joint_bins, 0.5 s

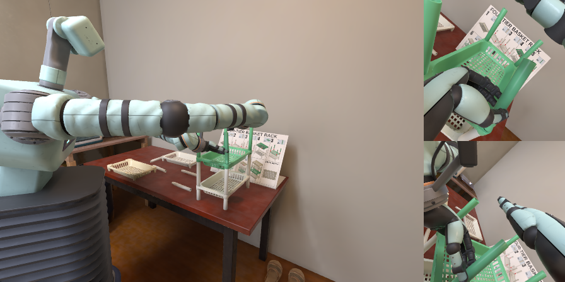R joints 98 41 -70 38 -56 93 67, 669 -83 928, -4 46 -89, -8 88 47, 25, tips 47 87 62, 22 120 82, 4 129 86. L joints 89 9 -67 70 42 -113 -136, 678 -83 867, 88 -37 -29, -27 -90 34, 12, tips 12 -24 104, 19 -50 105, 4 -49 105. Torso joints 133. Base. Camera 310 -812 1109, 38 90 -24, 92 -38 2

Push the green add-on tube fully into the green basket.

124 125 128 126 128 126 124 79 128 128 128 128 128 128 128 128 128 135 115 113 109 121 113 115 0 128 128 128 128 128 128 128 128 128 128 128 128 128
